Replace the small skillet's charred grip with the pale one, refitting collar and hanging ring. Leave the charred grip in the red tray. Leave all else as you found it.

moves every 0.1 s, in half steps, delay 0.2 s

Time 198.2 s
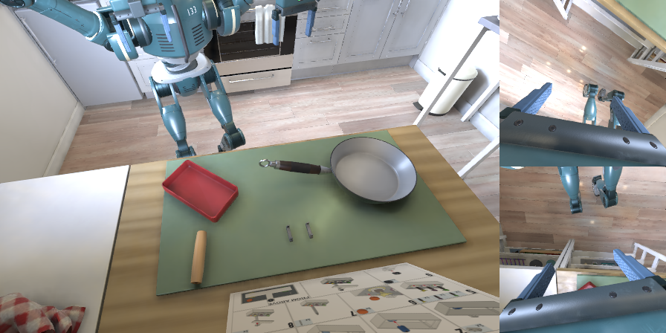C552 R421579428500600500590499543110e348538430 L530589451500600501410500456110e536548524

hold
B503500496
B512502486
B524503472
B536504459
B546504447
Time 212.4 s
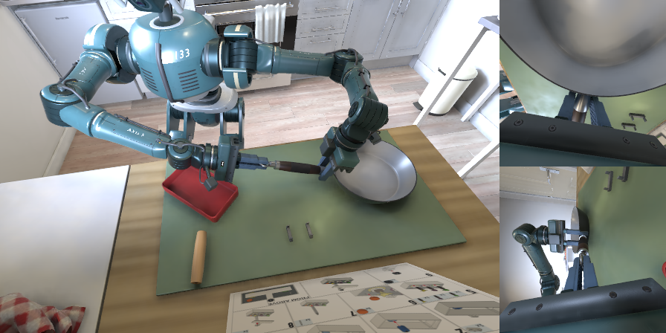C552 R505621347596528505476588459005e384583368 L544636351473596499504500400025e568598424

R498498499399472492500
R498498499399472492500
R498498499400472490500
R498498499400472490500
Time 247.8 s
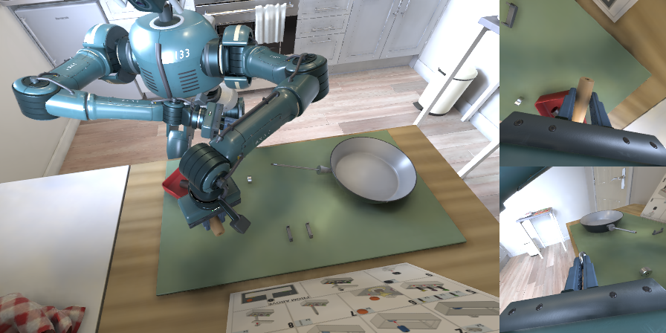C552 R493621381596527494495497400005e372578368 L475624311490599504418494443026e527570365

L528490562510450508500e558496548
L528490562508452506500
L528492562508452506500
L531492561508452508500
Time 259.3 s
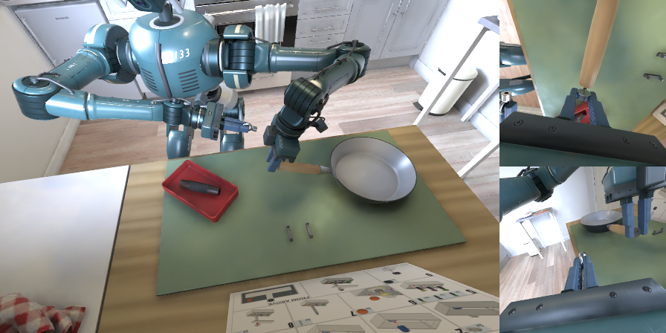C552 R493621381596527494495497400005e372578368 L508623349473596499505500400021e565586410

L510502502
L511502500
L511502500
L509502499
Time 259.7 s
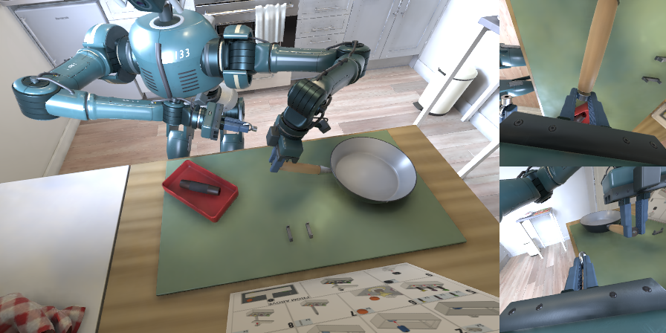C552 R493621381596527494495497400005e372578368 L510624349473596499505500400021e566587411

L498500499
hold
hold
hold
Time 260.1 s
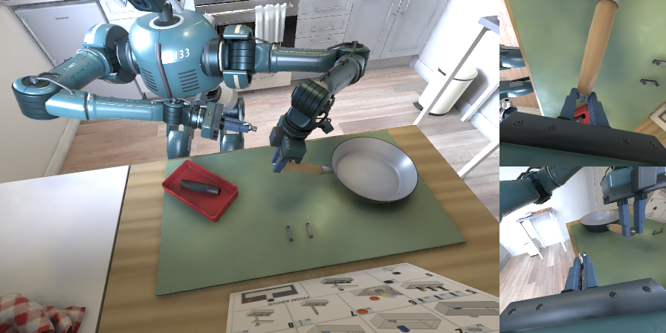C552 R493621381596527494495497400005e372578368 L512624349473596499505500400021e566587411

hold
hold
L500500500500500500521
hold
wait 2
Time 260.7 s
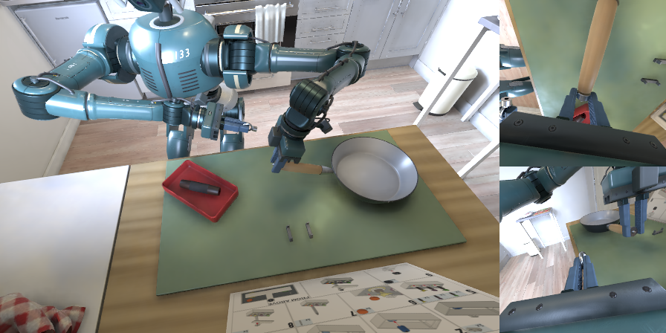C552 R493621381596527494495497400005e372578368 L511624349473596499505500400028e566587411

hold
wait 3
R500498489489496500500 L517506501
R499498476474492500500 L536512502
R500498463463488500500 L558520502
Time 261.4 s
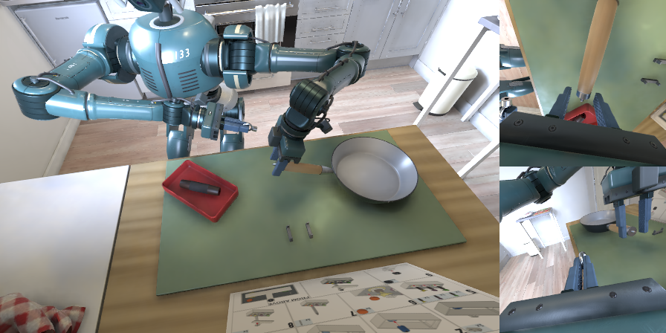C552 R493621381596527494495497400005e372578368 L511624349473596499505500400042e566587411

R501496457454484500500 L572524504
R500494452450482501500 L583528504
R500494452448482500500 L585528503
R500496452449482498500 L579526503500500500500
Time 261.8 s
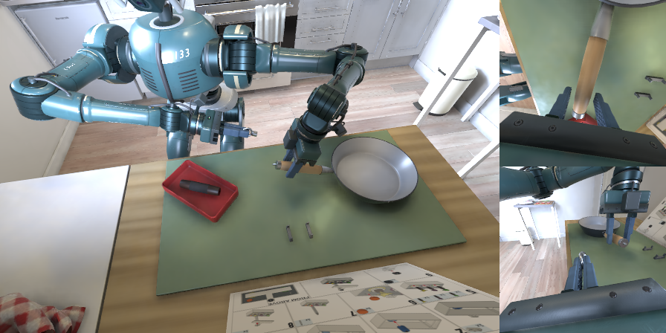C552 R493620375596526496502476403005e370579369 L520627349473596499505500400042e567591417

R499494452449482498500 L568524503
R499494450448482500500 L553518503
R501494451446482499500 L536512502500500500460
R499496450447482497500 L517506501500500500460
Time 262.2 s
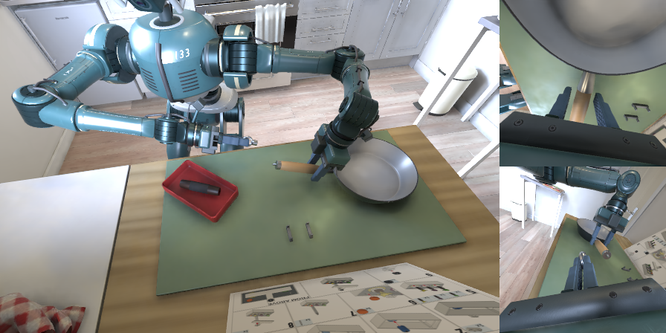C552 R493619365597526499515442420005e367585368 L538633350472596499505500400042e568595423

R499496452449484498500 L504502500500500500461
R500496452452484500500
R506498459457486499500
R516502472470490500500
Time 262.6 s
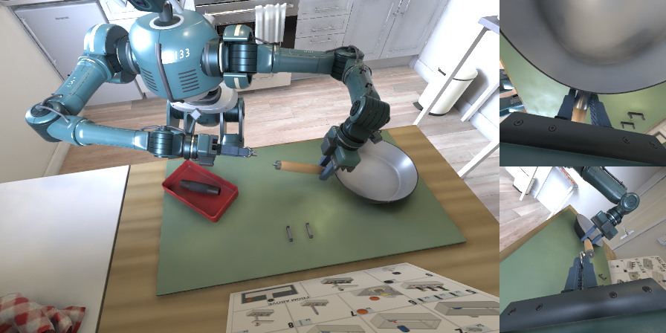C552 R492618353596526503525413456005e367597368 L544636350472596499505500400026e568596425

R527506487483494499500
R532508496492498499500
R528508501
R516504503
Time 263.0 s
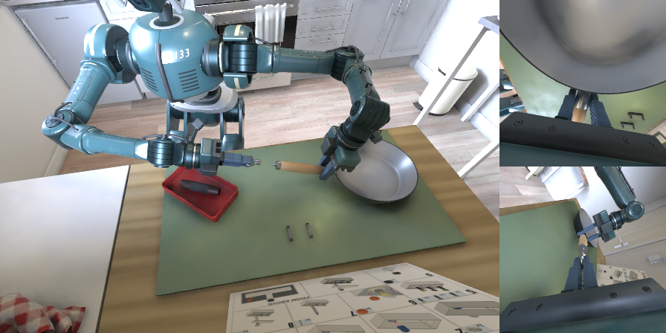C552 R496619347596527505528406480005e372604368 L544636350472596499505500400026e568596424

R504500500
hold
hold
hold
R503500499
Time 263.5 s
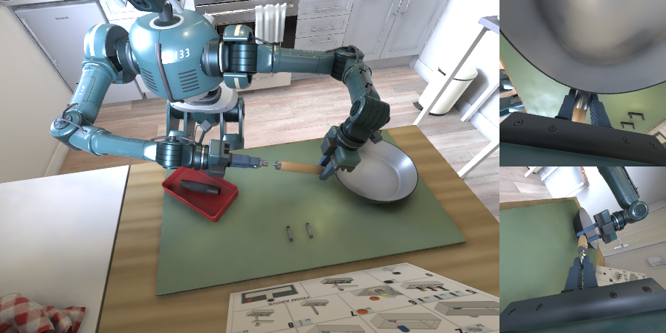C552 R500620347596527504528406481005e376605368 L544636350472596499505500400026e568596424

R505502498
R509502499
R509502499
R508504501
R508504501
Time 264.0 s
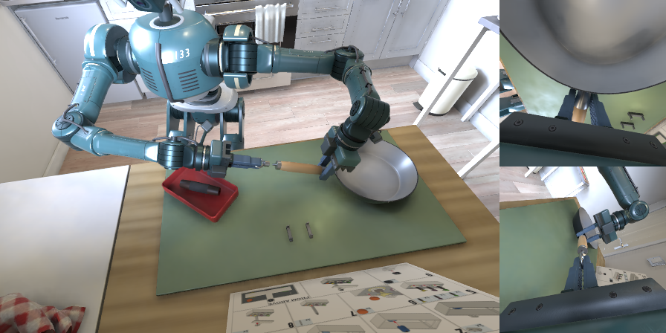C552 R501620347596527504528406481005e377606368 L544636350472596499505500400026e568596424

R511502500
R509502499
R508502501
R508502501
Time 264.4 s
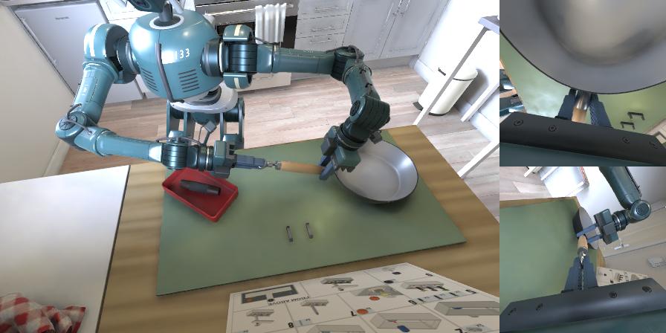C552 R503621347596527504528406481005e379606368 L544636350472596499505500400026e568596424

R511502500
R509502499
R500500500 L500500500500500500500
hold
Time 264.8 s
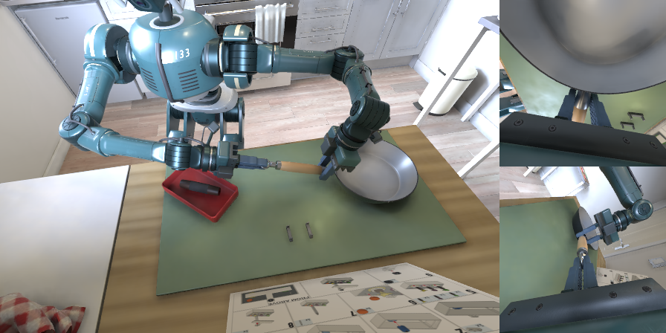C552 R505621347596527505528406481005e381606368 L544636351472596499505500400026e568596424

hold
hold
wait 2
R500502500542510503500
R502502501585522505500
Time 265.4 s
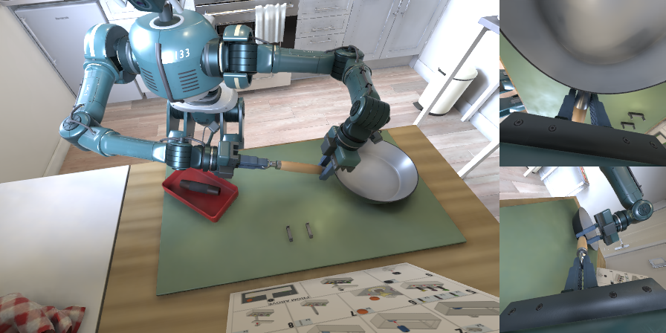C552 R505621347596527504528406481005e381606368 L544636351472596499505500400026e568596424

R504502502599528507500
R506502502601528508500
R506502502601528508500
R506500502601528508500
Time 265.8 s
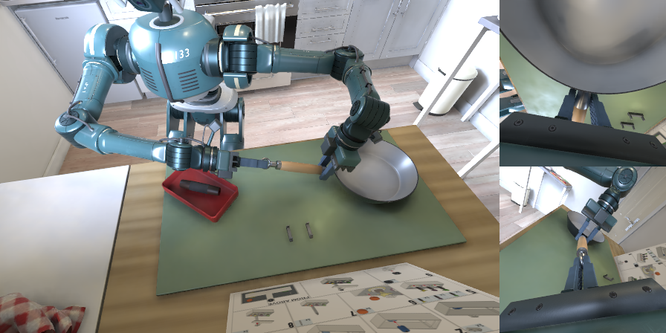C552 R505622347596527504522433429005e381603368 L544636351472596499505500400026e568596424

R504500502601528508500
R504500502602528506500e510466498
R504500502602528506500
R502500501601526508500
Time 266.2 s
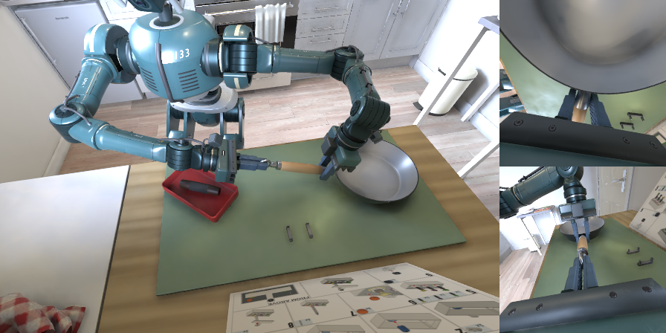C552 R505622347596527504504502400005e381597367 L545636350472596499506500400026e568596424

R500500500601526508500
R500500500601526508500
R497500501601528508500
R496500500601526508500
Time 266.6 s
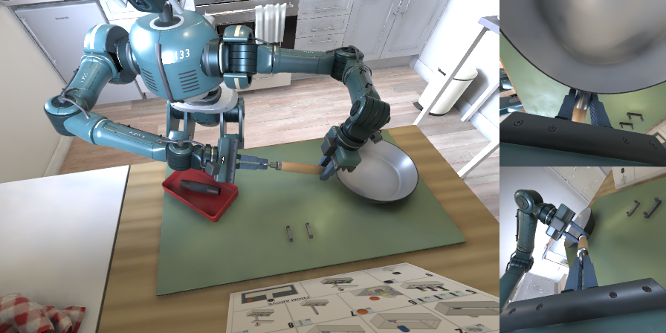C552 R505622347596527504483570430005e382591367 L545636350472596499506500400026e568596424

R496500500602526506500
R496498500593524506500
R496498500559514505500
R496500500521504502500
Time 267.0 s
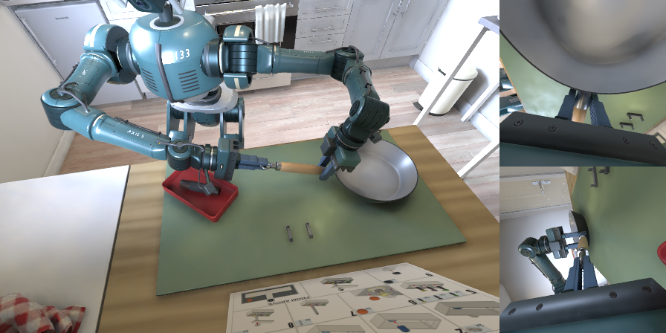C552 R505621347596527504473596501005e383586368 L544636350472596499506500400026e568596424

hold
R496500498
R500500500500500500500
hold
hold
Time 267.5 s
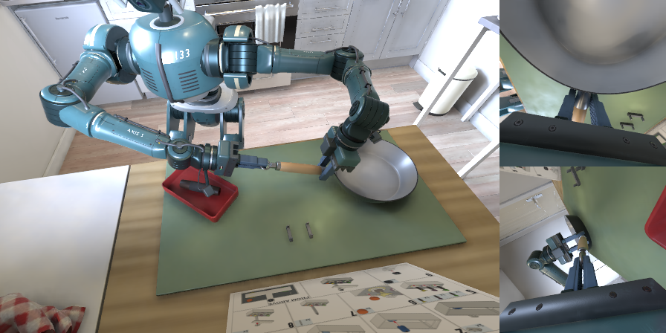C552 R504621347596528504472594519005e384584368 L544636350472596499506500400026e568596424

hold
R500500500500500500500
hold
hold
hold
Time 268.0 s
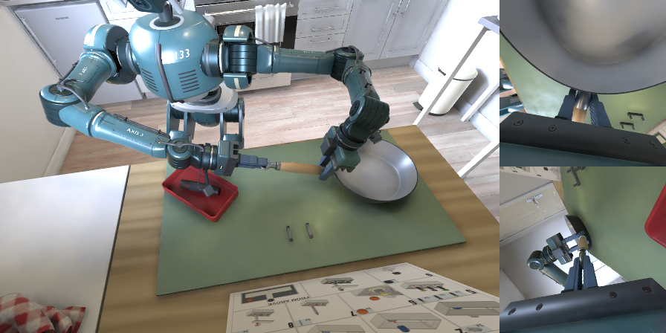C552 R504621347596528504472594519005e384584368 L544636350472596499506500400026e568596424

R500500500492496499537
R498500499456486497500
R496500498420476495500
R496500498403472494500
R501500498398472494500
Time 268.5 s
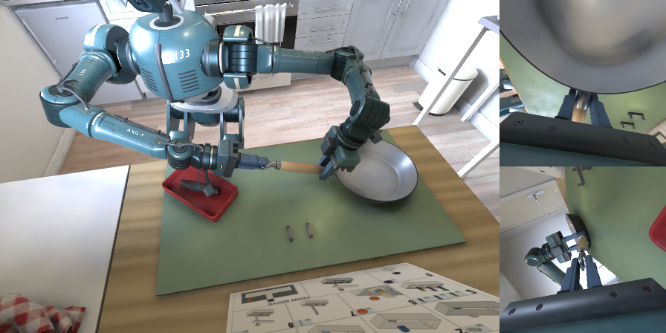C552 R504621347596528504472595513013e383585368 L544636351472596499505500400026e568596424

R502500501400472495500
R500500500401472493500
R500500500401472493500
R501500498398472494500
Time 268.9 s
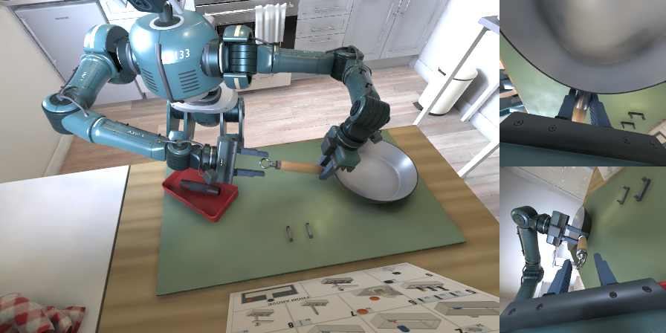C552 R504621347596528504482573434042e382590367 L544636351472596499505500400026e568596425

R500500500398472494500
R500500500400472495500
R500500500401472493500e497522501
R501500498399472492500
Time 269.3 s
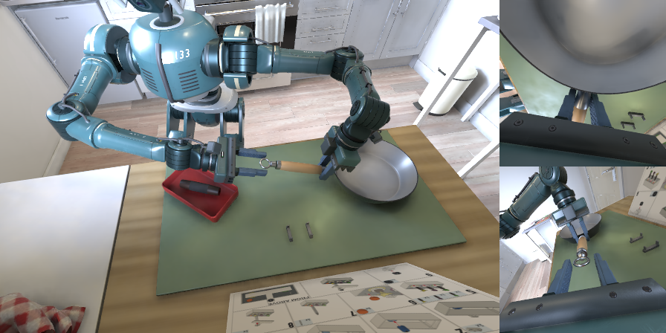C552 R504621347596528504502507400042e381596367 L544636351472596499505500400026e568596424

R501500498400472495500
R502500501400472495460
R502500501398472494460
R500500500414476494462
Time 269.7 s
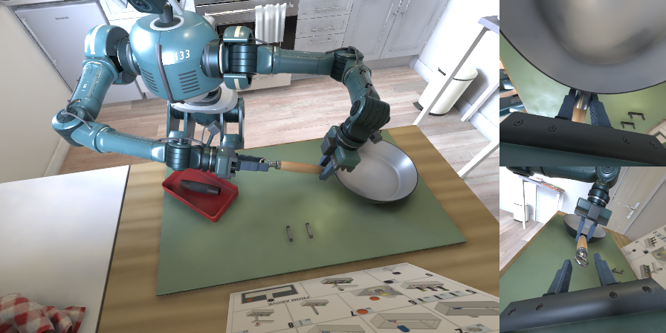C552 R504621347596528504521438425042e380601368 L544636351472596499505500400026e568597424

R500500500483494499500
R500500500559516503500
R502500501595526505500
R502500501602528506500
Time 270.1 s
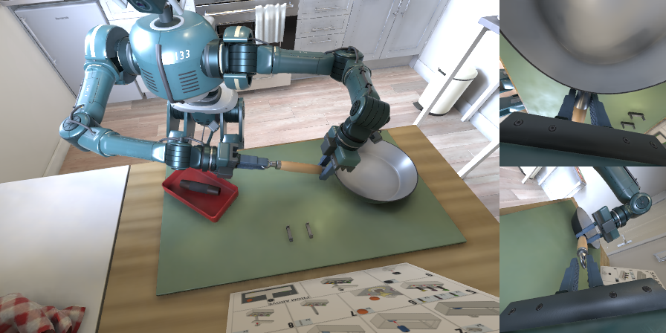C552 R504621347596527504528408472016e381606368 L544636351472596499505500400026e568597424

R502500501602528506500
R502500501602528506500e503464497
R502500501602528506500
R502500501601528508500
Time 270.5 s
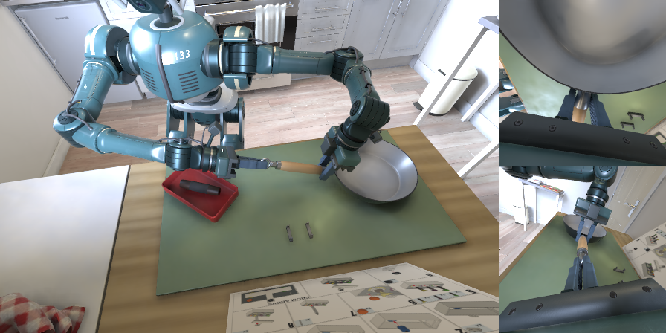C552 R504622347596527505517456412005e381601368 L544636350472596499505500400026e568597424

R502500501601528508500
R502500501601526508500
R502500501601526508500
R502500501601528508500
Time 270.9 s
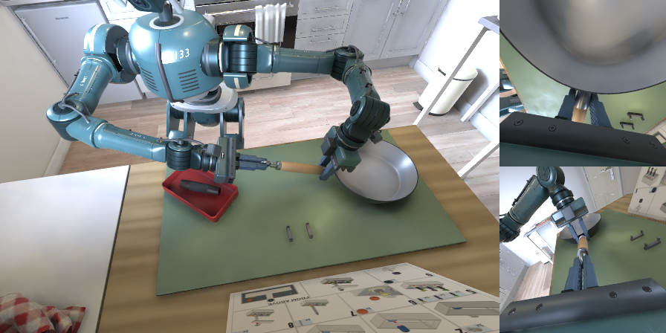C552 R504622347596527504496530405005e381594367 L544636350472596499506500400026e568596424

R502500501601528508500
R502502501601526508500
R502502501601526508500
R502502501586522506537
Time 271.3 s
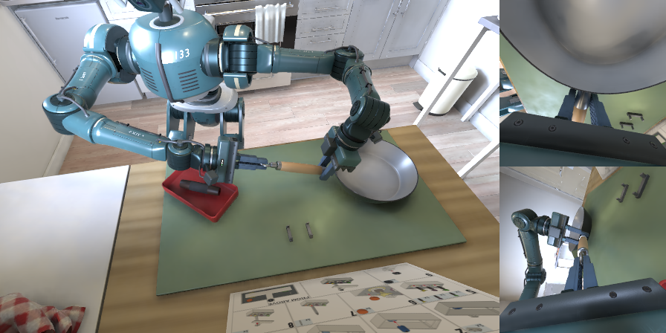C552 R504621347596527504478586454005e382589367 L544636350472596499506500400026e568596424

R502502501517504501500
R500502500442482498500
R498500499406474495500
R500500500398472494500
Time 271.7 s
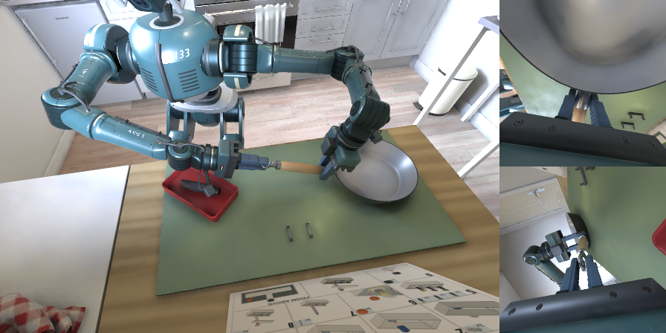C552 R505622347596527504473596504019e384586367 L544636351472596499505500400026e568596424

R500500500398472494500
R500500500398472494500e496522498
R500500500399472492500
R500498500401470493500
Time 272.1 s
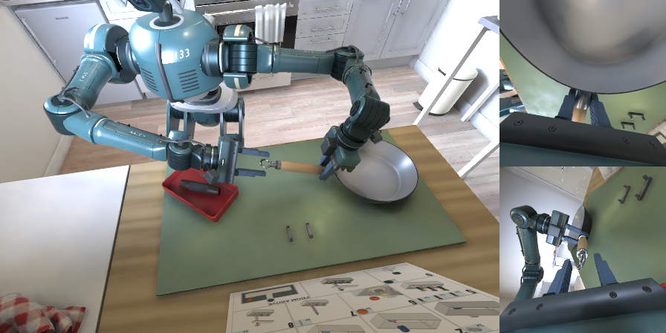C552 R505622347596528504482573434042e382591367 L544636351472596499505500400026e568596424

R498498499400472495500
R498500499398472494500e500520500
R500500500399472492500
R501500498401472493500
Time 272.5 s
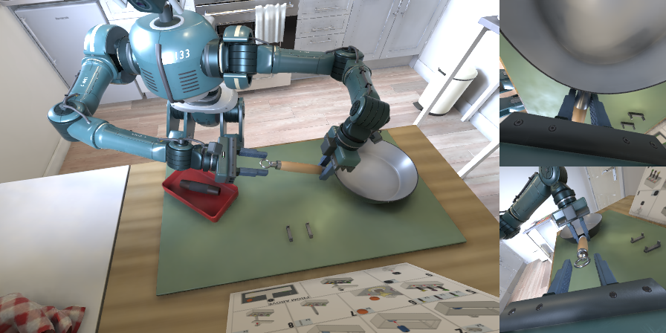C552 R505621347596528505500517401042e381596367 L544636351472596499505500400026e568596424

R498500499401472493500
R498500499400472495460
R500500500400472495460
R502500501414476494460e503522503
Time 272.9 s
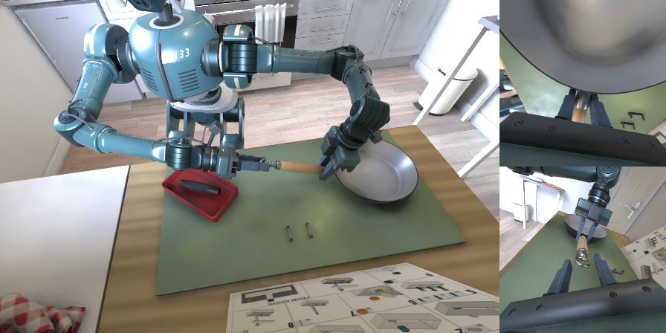C552 R505622347596528505520445419042e381602368 L544636351472596499505500400026e568596424

R500500500484496497500
R500500500558516502500
R500500500593526506500
R500500500601528508500
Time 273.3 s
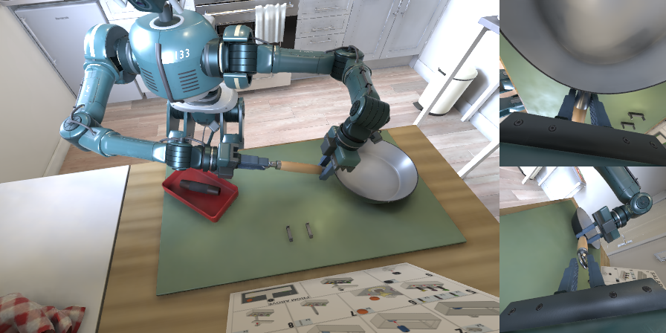C552 R505622347596527505527410467014e381606368 L544636351472596499505500400026e568596424

R502500501604528507500
R502500501602528506500
R502500501601528508500
R502500501601528508500
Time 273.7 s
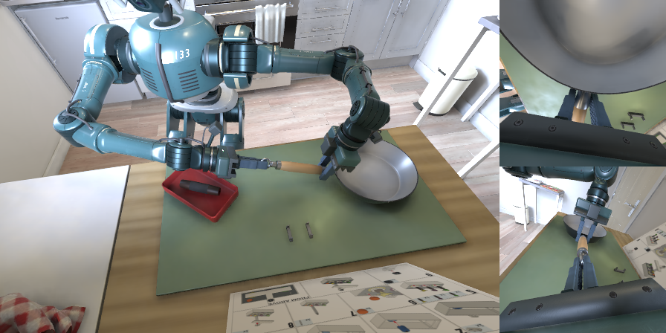C552 R505622347596527505517457411005e381601368 L544636350472596499505500400026e568596424

R502500501601528508500
R502500501601528508500
R502500501601528508500e509466499 Le500502500
R502500501601526508500
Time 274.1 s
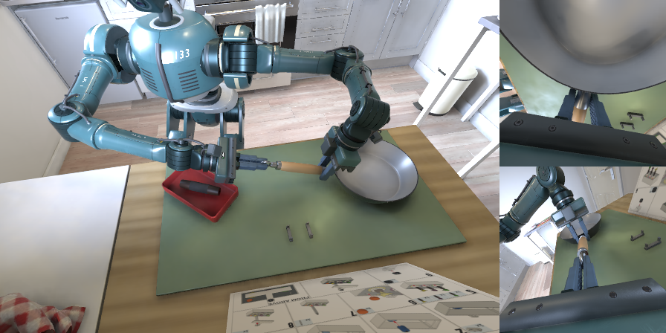C552 R505622347596527504496530405005e381595367 L544636350472596499506500400026e568596424

R502500501601526508500
R502502501601526508500
R502502501601526508500
R502502501595524507500
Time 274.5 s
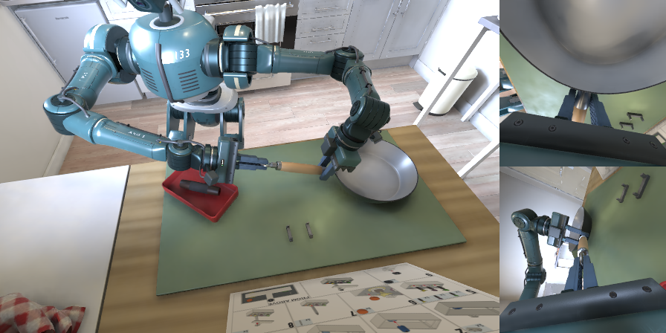C552 R505621347596527504478586454005e383589367 L544636350472596499506500400026e568596424

R501502503559516505500
R501502503521504502500
hold
R502502501500498500500
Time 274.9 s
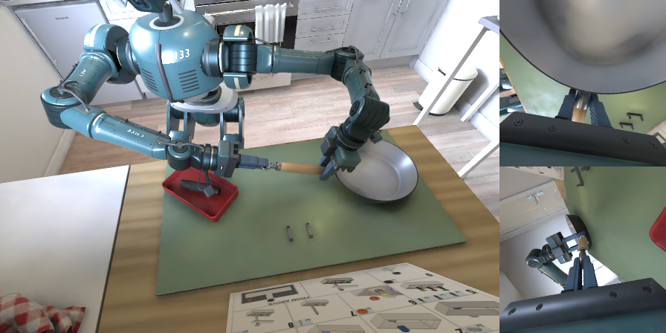C552 R505621347596528504472595517005e384585368 L544636350473596499506500400026e568596424

R502502501494496500537
R502502501458486497500
R502500501420476495500
R498500499401472493500
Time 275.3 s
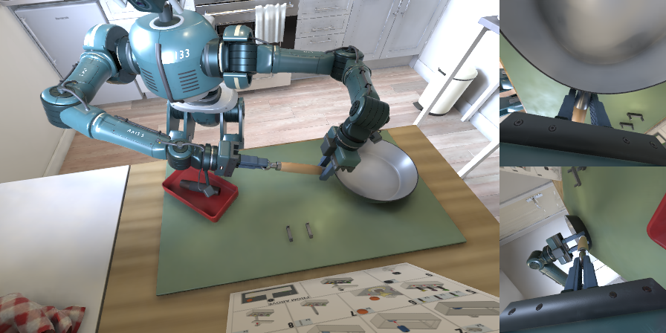C552 R505621347596528504472594517009e384585368 L544636350472596499506500400026e568596424

R498500499398472494500
R500500500398472494500e496520498
R500498500401472493500
R500500500401472493500
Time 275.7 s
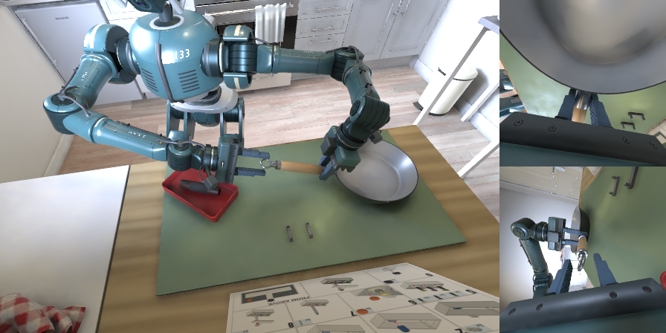C552 R505622347596528505477588459041e383590367 L544636351472596499505500400026e568596424

R500500500399472492500
R500500500398472494500
R498500499400472495500e500520500
R500500500401472493500
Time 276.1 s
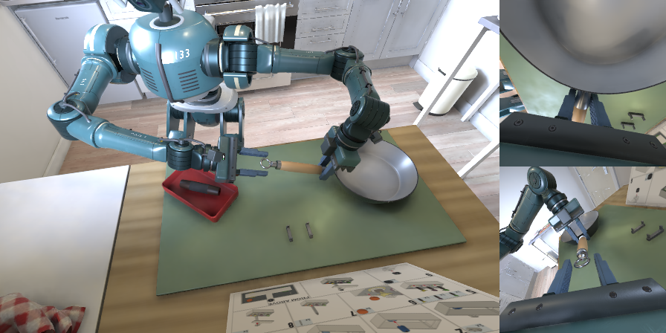C552 R505622347596528505494535407042e382595367 L544636351472596499505500400026e568596424

R500500500399472492500
R499500497398472494500
R499498497400472495460
R500500500401472493460e500526504
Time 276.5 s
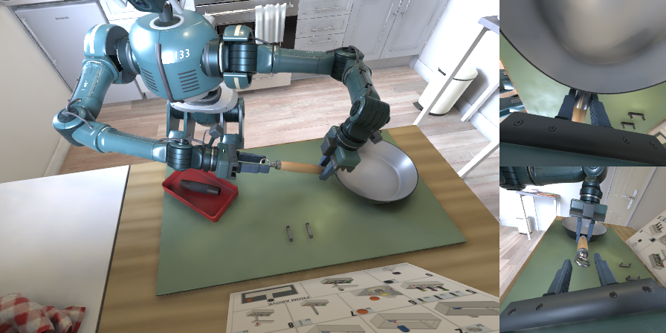C552 R505622347596527505515462409042e381601368 L544636351472596499505501400026e568596424

R500500500414476494460
R500500500483496499467
R501500503559516503500
R501500503595526505500
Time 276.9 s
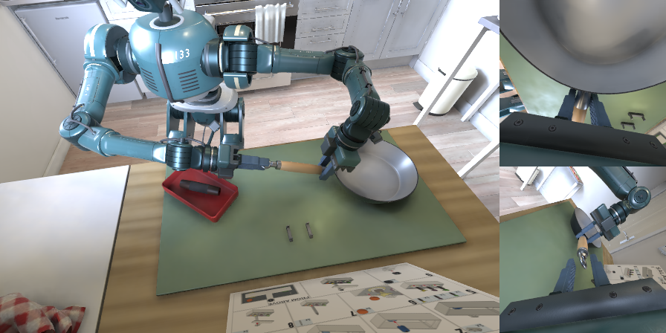C552 R505622347596527505528409470024e381607368 L544636351472596499505500400026e568596424

R500500500602528506500
R500500500601528508500
R502500501599528507500
R502500501601528508500
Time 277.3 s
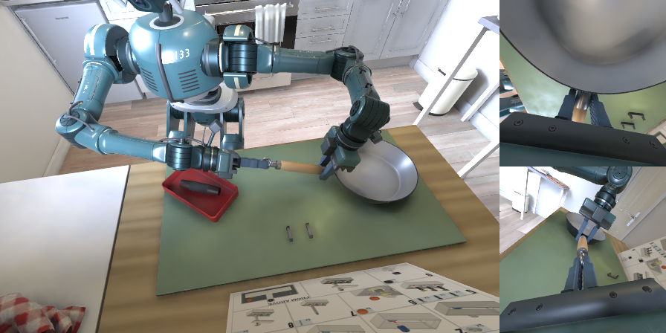C552 R505622347596527505521441422005e381602368 L544636351472596499505500400026e568596424

R502498501601528508500
R502498501601528508500
R502500501601528508500
R502500501601526508500
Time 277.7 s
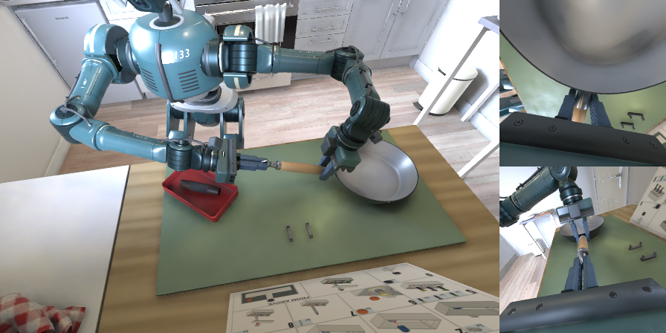C552 R505622347596527505501512401005e381597367 L544636350472596499505500400026e568596424

R502500501601526508500
R502500501601526508500e510466502 Le500502500
R502502501601526508500
R502502501601526508500
